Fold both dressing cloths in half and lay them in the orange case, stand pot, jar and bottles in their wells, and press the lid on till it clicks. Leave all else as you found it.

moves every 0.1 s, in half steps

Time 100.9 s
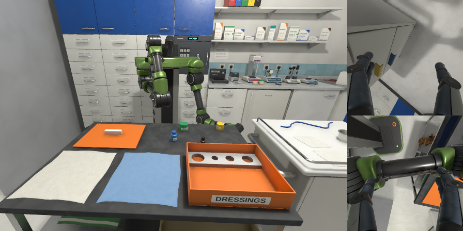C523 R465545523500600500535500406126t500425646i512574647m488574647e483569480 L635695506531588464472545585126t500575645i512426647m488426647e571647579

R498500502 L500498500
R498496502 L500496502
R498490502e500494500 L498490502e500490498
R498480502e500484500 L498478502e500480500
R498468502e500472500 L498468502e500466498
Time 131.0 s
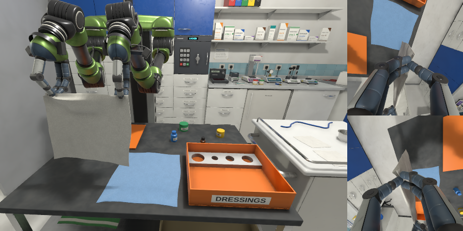C523 R416528360500598480520520596000t500488642i512498644m488497644e400533451 L464528358499598480514480403000t500513642i512504644m488503644e471538447

hold
hold
hold
hold
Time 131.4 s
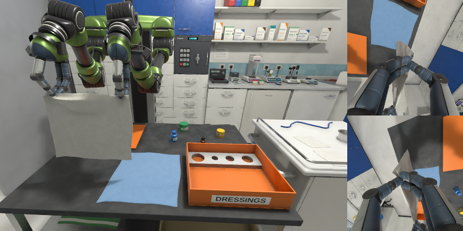C523 R416528360500598480520520596000t500488642i512498644m488497644e400533451 L464528358499598480514480403000t500513642i512504644m488503644e471538447

hold
hold
hold
hold
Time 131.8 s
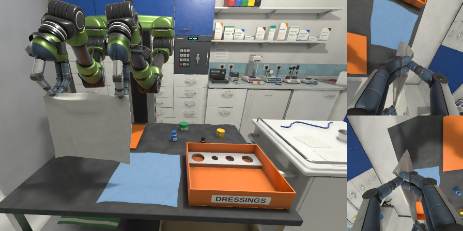C523 R416528360500598480520520596000t500488642i512498644m488497644e400533451 L464528358499598480514480403000t500513642i512504644m488503644e471538447

hold
hold
hold
hold
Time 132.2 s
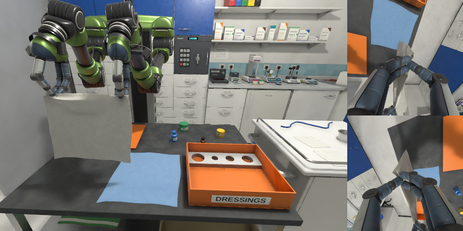C523 R416528360500598480520520596000t500488642i512498644m488497644e400533451 L464528358499598480514480403000t500513642i512504644m488503644e471538447

hold
hold
hold
hold
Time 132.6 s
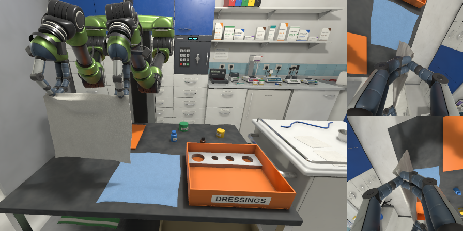C523 R416528360500598480520520596000t500488642i512498644m488497644e400533451 L464528358499598480514480403000t500513642i512504644m488503644e471538447

hold
hold
hold
hold
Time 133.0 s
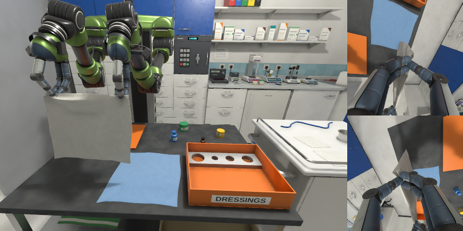C523 R416528360500598480520520596000t500488642i512498644m488497644e400533451 L464528358499598480514480403000t500513642i512504644m488503644e471538447

hold
hold
hold
hold
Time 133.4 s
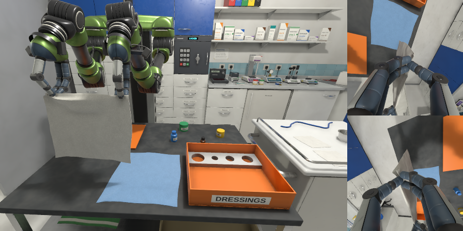C523 R416528360500598480520520596000t500488642i512498644m488497644e400533451 L464528358499598480514480403000t500513642i512504644m488503644e471538447

hold
hold
hold
hold
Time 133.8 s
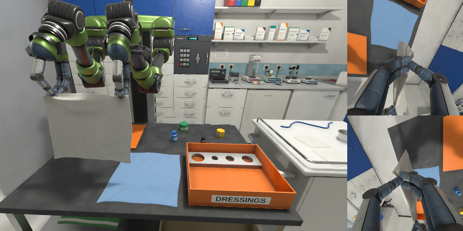C523 R416528360500598480520520596000t500488642i512498644m488497644e400533451 L464528358499598480514480403000t500513642i512504644m488503644e471538447

hold
hold
hold
hold
B500502500
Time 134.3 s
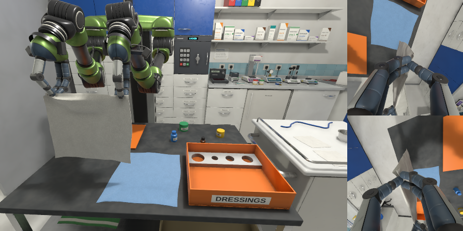C523 R416528360500598480520520596000t500488642i512498644m488497644e400533451 L464528358499598480514480403000t500513642i512504644m488503644e471538447

B500508500
B500517500
B500526500
B499534500
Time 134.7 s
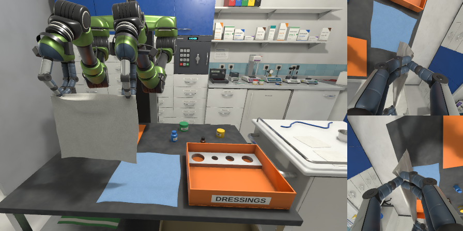C523 R423528359500598480521520596000t500488642i512498644m488497644e407533451 L471528358500598480514480403000t500513642i512504644m488503644e478538447

B499541500
R504502504 L508502504 B499547500
B499552500
B499557500
